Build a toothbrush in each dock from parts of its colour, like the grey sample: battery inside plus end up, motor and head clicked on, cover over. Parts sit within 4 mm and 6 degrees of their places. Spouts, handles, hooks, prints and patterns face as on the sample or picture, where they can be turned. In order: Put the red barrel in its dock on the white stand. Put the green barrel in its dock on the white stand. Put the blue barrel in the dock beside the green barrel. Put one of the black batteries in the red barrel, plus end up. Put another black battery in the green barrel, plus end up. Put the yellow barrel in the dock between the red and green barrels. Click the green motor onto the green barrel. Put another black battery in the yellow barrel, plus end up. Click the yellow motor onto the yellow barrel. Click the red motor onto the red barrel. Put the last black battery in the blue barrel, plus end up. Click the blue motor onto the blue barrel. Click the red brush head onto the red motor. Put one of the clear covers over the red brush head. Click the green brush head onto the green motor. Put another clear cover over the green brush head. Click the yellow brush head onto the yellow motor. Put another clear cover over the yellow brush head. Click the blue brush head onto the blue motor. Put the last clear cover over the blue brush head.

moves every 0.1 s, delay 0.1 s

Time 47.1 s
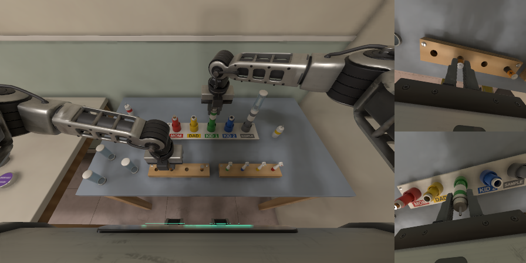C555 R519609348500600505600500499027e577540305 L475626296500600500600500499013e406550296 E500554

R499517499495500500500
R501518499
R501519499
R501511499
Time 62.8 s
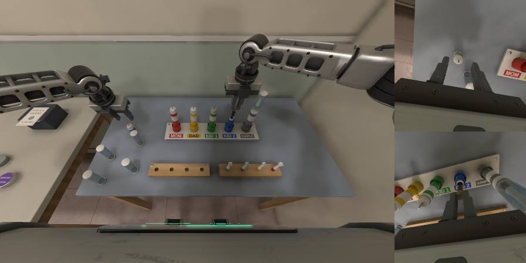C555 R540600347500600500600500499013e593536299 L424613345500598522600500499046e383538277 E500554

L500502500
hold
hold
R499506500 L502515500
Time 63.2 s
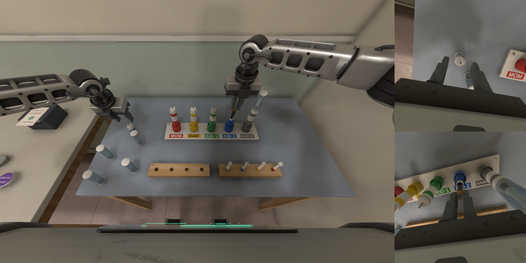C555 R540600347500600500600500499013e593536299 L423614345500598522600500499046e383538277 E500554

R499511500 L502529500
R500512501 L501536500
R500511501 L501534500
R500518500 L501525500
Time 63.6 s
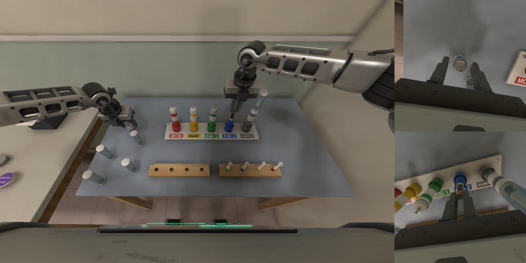C555 R540605348500600500600500499013e592538299 L424628345500598522600500499046e386544279 E500554

R500524499 L500513500500500500472
R500520500 L500505500
R500512500501500500500
hold
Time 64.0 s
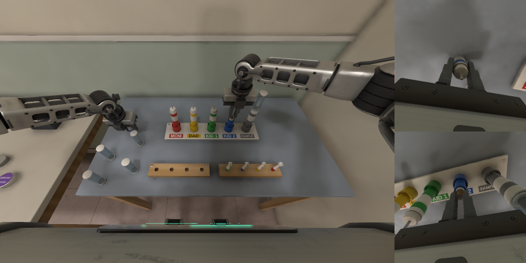C555 R540613347500600500600500499013e591542299 L424632345500598522600500499027e387545280 E500554

R500501500
hold
hold
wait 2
R500499500500500500521 L501489500
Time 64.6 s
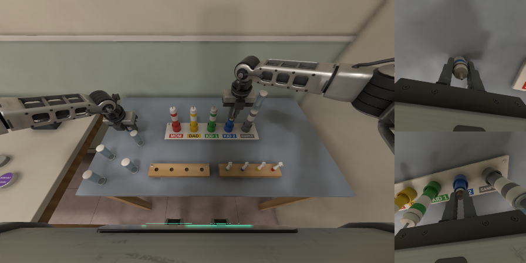C555 R540614347500600500600500499013e591542299 L424632345500598522600500499027e387545280 E500554

L506478499
R500497500 L523477497501501500500
R500494499 L540481495502502500500
R500488495 L548485494e513496517
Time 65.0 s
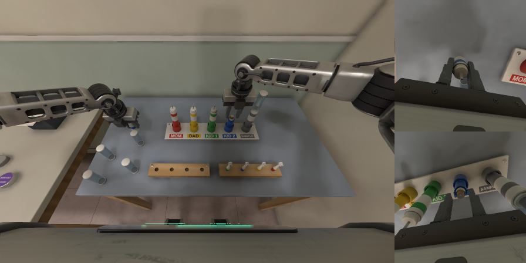C555 R540612347500600500600500499034e591542299 L434623343500597523600500498027e387543281 E500554

R499484489 L550488494501501500500
R498487476 L550489493501502499500
R499494464499500500497e518492490 L549490492502502499500
R507498460 L549490492502502500500
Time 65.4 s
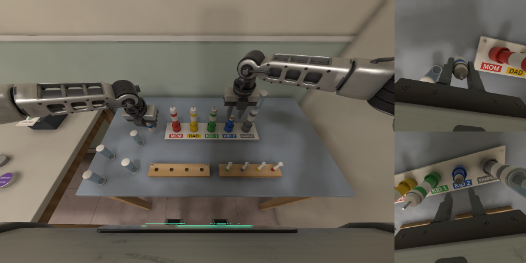C555 R539607337500600501600500499031e597538296 L456617340501597525600500495027e396543290 E500554

R516500462 L550490493502502500500
R524502466 L550490494501502499500
R528502468 L549490494501502499500
R529501469 L549490496502502500500
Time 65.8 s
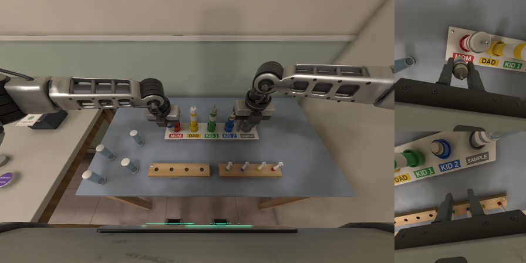C555 R548607322500600500600500499031e609537286 L478613337503596527600499492027e409544300 E500554

R530501470 L550490498502502500500
R531502471 L550490498502502500500
R531502471 L550490499
R530502471 L550490499502502499500
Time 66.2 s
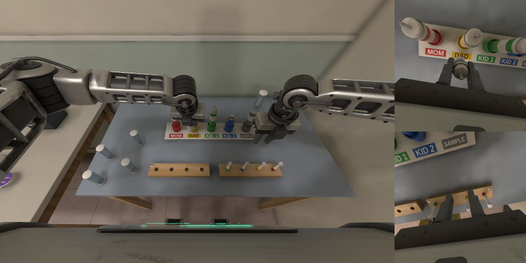C555 R562607308500600500600500499031e621536270 L500609336503595530599500490027e428544307 E500554

R530503472 L550489499502502499500
R528504474 L549489501502502500500
R524506478 L549490504502502500500
R514509486 L547490512
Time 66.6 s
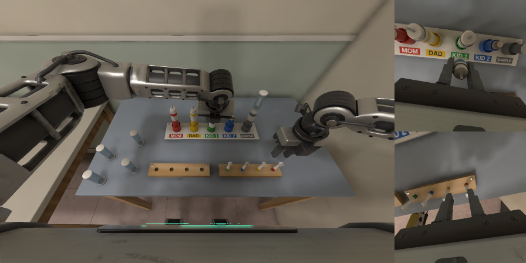C555 R574609297500600500600500499031e628535253 L522604336504595532599500487027e449543309 E500554

R505510494 L543491520502502499500
R502507498 L535494524
L526498522
L515504515501501499500
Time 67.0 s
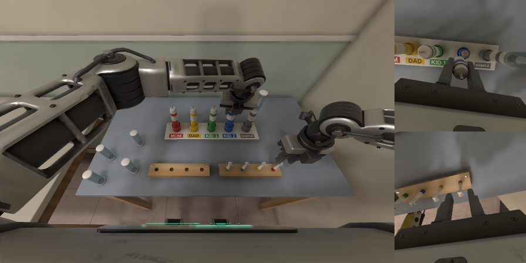C555 R576612295500600500600500499031e628536251 L538601345505594533599500485027e467541306 E500554

L505509507
L500507503501501500500
hold
hold
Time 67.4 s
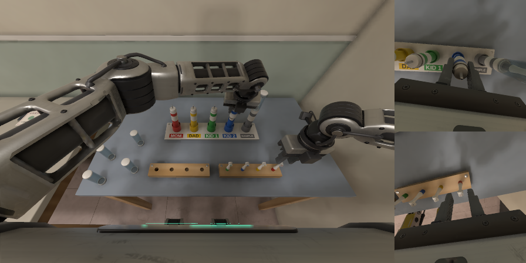C555 R576612295500600500600500499031e628536251 L540604347506594535599500484027e469543305 E500554

R499515500 L499506500
R499529499 L499510501501500500500
R500536499 L500508502
R500536500 L500504502
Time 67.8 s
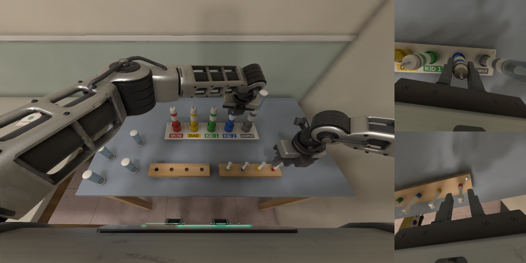C555 R576623295500600500600500499031e627539254 L540607347506593535599500484027e469544304 E500554

R500526500e496505511 L501502505
R500513500500500500476 L501502507499500500500
R501505500 L500503503494500501500
L500505500489500502500
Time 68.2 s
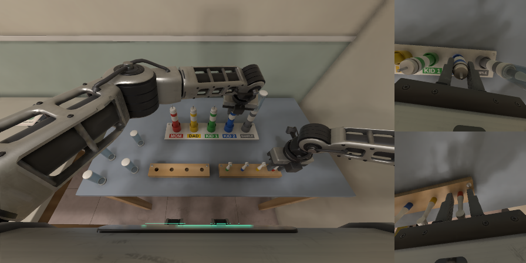C555 R576631295500600500600500499012e626541257 L540608349505595531599500484027e472545304 E500554

L500512499491500502500
L500517499495500501500
L499519500
L499520500
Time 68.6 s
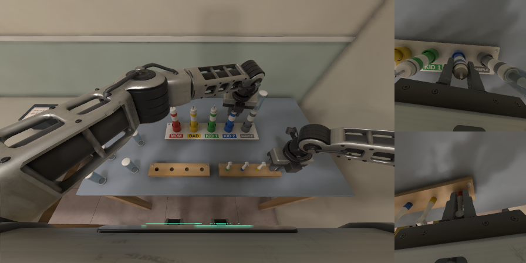C554 R576631295500600500600500499012e626541258 L541610350504597523599500484027e477546302 E500554

L498512500
L498503500
L499501501
hold
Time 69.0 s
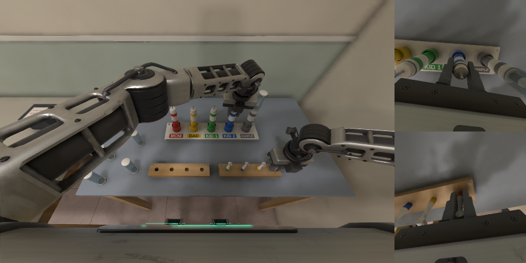C555 R576630294500600500600500499012e626540257 L540610349504597522599500484027e476546302 E500554

L499501500
hold
hold
L499501500499500500523
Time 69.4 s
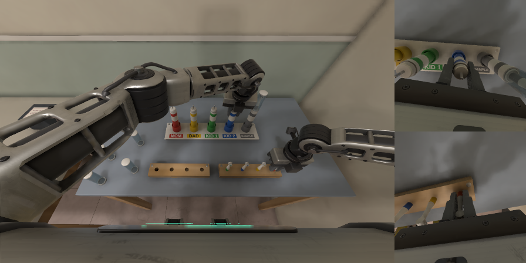C555 R576630295500600500600500499012e626540257 L540610349504597522599500484027e476546302 E500554

L499500500
L500497500
R500498501 L501494499
R500487500 L500488495
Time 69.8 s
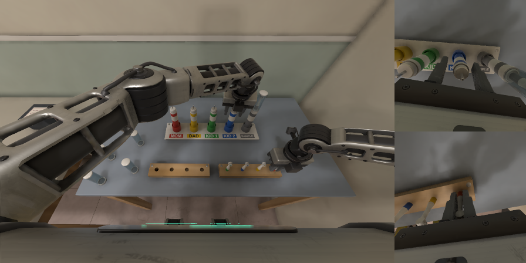C555 R576630295500600500600500499012e626540257 L540609349504598521599500484050e475545302 E500554

R498475502 L497483490500499501500
R490475512 L494487481
R480480524 L489495474499499500497
R474484527 L475499472498499500500
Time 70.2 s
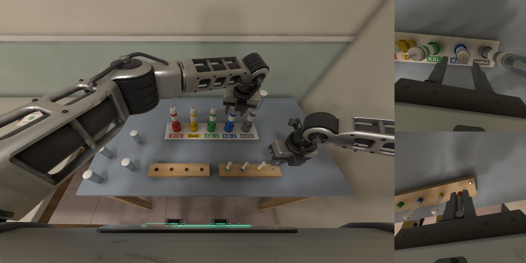C555 R571620300500600500600500499012e625539261 L537603341503598521599500485049e467542305 E500554

R470485525 L461501471497499500500
R467486522 L453502473497498500500
R465487519 L450502476497498500500e448505503
R465488518 L449503479497499501500
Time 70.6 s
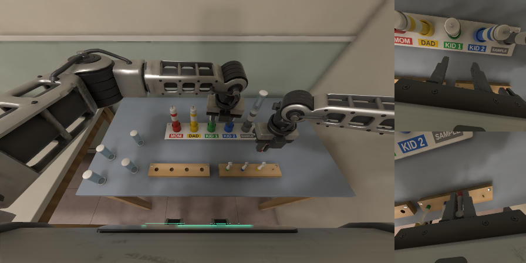C555 R557614310500600499600500499012e617540276 L518604329503598518599499487047e445543309 E500554

R464488517501499501500 L449503480497499501500
R464488516e473495530 L449503480497498501500
R464488517e473495528 L449503479497498500500
R464487517 L449503479497498500500
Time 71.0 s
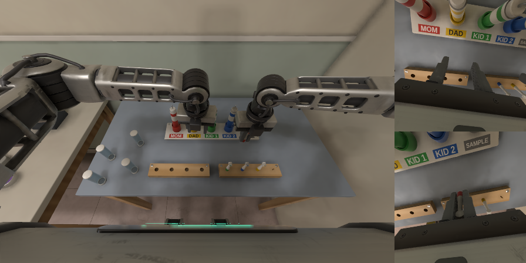C555 R541608318500600500600500500012e606538289 L495605320502599515599499490047e423543305 E500554

R464487516 L449503480497499501500
R464488516 L449503480497499501500
R464488517 L449503480497498500500
R464488517 L450503480497498500500
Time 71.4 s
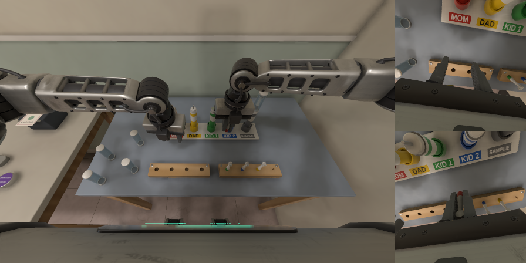C555 R525603325500600500600500500012e592537299 L473606312502599511600499492047e401542294 E500554

R464487517 L450503480497499501500
R465487516 L450503480497499501500
R464488516 L450503480497498501500
R464488516500500500500 L450502480
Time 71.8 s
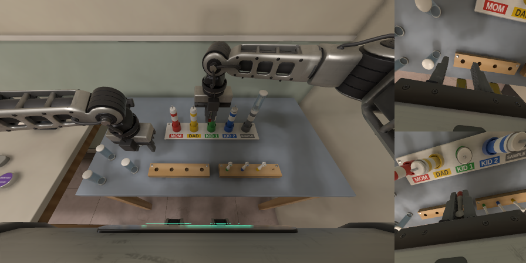C555 R509597333500600500600500499012e576535306 L450607303501600507600500494047e383540276 E500554

R464488517 L450502480498499500500
R464488517 L449502480497498500500
R464488517 L450502480497498501500
R464488517 L450502480498498501500
